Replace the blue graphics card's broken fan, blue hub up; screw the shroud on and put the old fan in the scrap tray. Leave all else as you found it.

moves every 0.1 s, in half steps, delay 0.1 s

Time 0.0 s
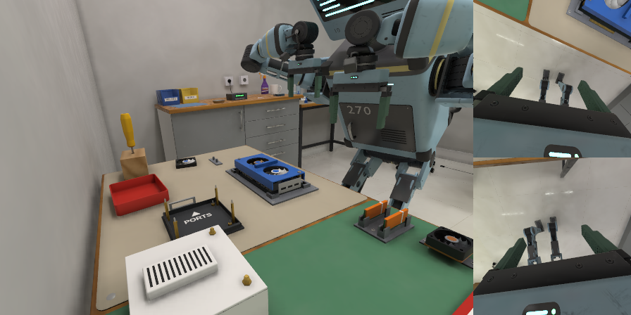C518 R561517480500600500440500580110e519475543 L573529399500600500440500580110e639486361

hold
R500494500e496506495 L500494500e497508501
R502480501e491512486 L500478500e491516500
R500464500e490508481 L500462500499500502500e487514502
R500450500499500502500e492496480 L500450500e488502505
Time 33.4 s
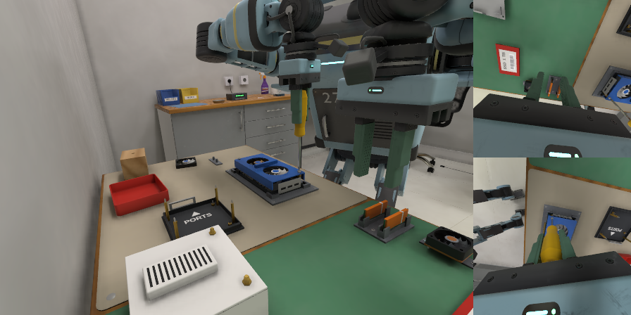C518 R534522386501600499423500437026e483468444 L545531323500600500454500589033e621485325

R500500500500616500500e506476502
R500504500500616500500
R500498500500616500500
R500496500500616500500e506476502
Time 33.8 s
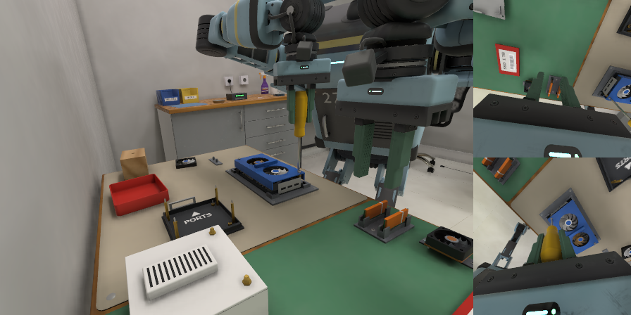C518 R533523386500600498400500506026e484465444 L545531323500600500454500589033e621486325

R499500502500618500500
R500500500500614500500
R500500500500594500500e507482501
R500500500500568500500
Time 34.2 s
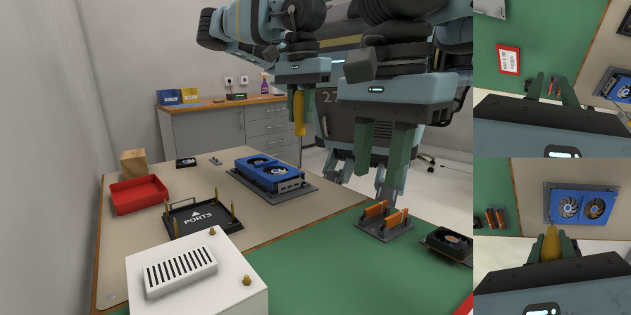C518 R533522386499600499443500582026e486460444 L545531323500600500454500589033e621485325

R500506500500538500500
R500514500500508500500
R500510500500476500500
R498506499500448500500
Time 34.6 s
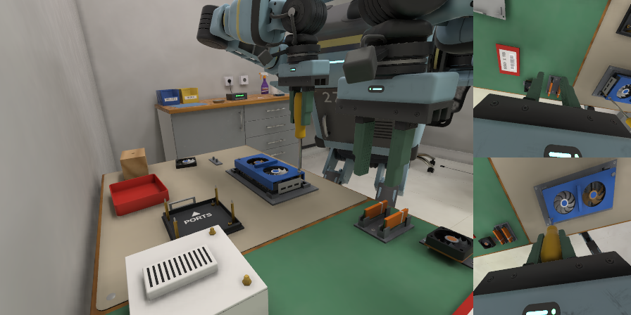C518 R534524386499600500451500587026e486460444 L545531323500600500454500589033e621485325

R498506499500418500500e493512502
R498506499498394499500
R500506500498382499500
R500506500499380502500e492522501
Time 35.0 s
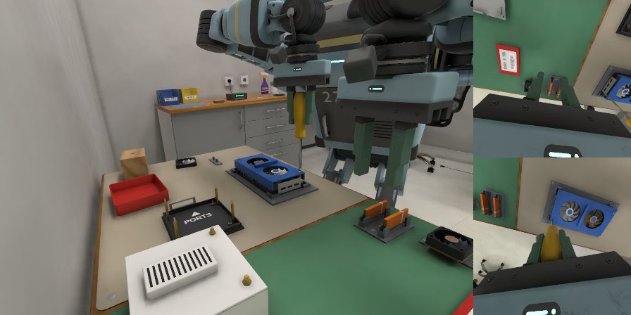C518 R534524386500600499407500536026e484464444 L545531323500600500454500589033e621485325

R500506500499380502500
R498506499500380500500
R498506499500378500500e497518498
R498506499500378500500
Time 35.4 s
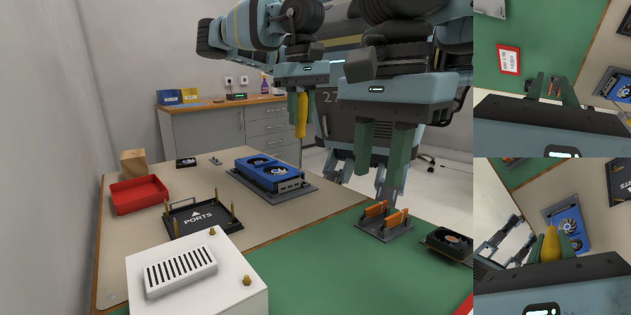C518 R534524386501600499413500452026e483468444 L545531323500600500454500589033e621485325

R500504500499380502500
R500504500499380502500e496518499
R499504502498380499500
R497504500500378500500e497514498
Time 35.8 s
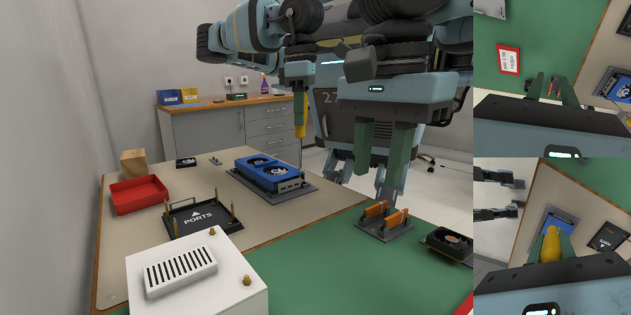C518 R534524386501600500470500405026e483470443 L545530323500600500454500589033e621485325

R500504500500378500500
R500504500499380502500
R500504500500380500500e502512494
R497504500500380500500
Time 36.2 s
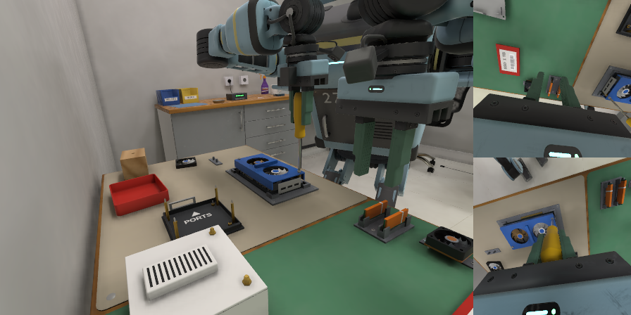C518 R534524386501600501554500416026e483474443 L545531323500600500454500589033e621485325

R499504502498380499500
R499504502500382500500e500512497
R498504499500380500500
R498504499500384500500
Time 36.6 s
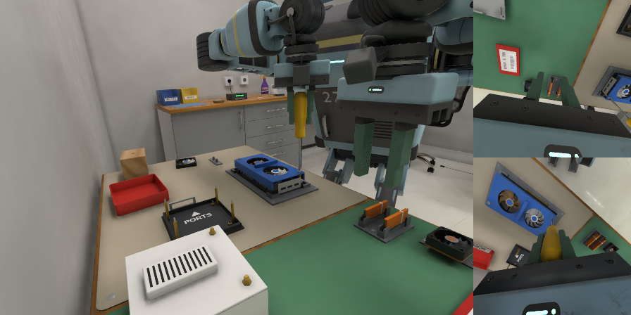C518 R534523386501600502599500487026e483476442 L545531323500600500454500589033e621485325

R497504500500404500500e501506498
R499504502500430500500
R499504502500462500500
R500504500500486500500
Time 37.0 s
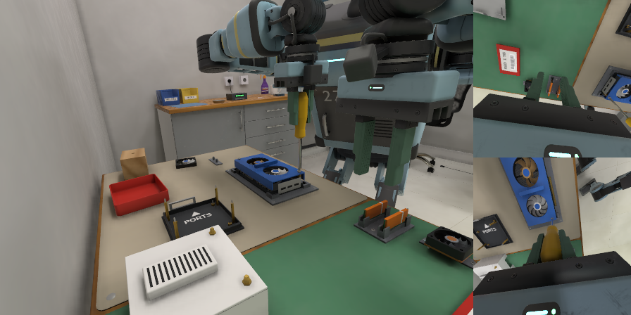C518 R534523386500600502587500549026e483478441 L545531323500600500454500589033e621485325

hold
hold
R500498500500508500500
R500490500500516500500
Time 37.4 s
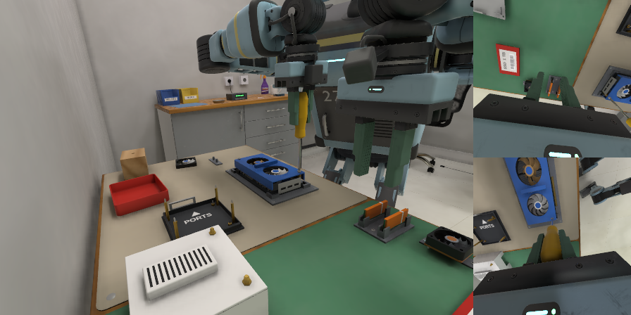C518 R534523386500600502588500548026e483478441 L545531323500600500454500589033e621485325

R500490500500532500500
R500494500499550502500
R500498500500576500500e500486503
R500498500500596500500
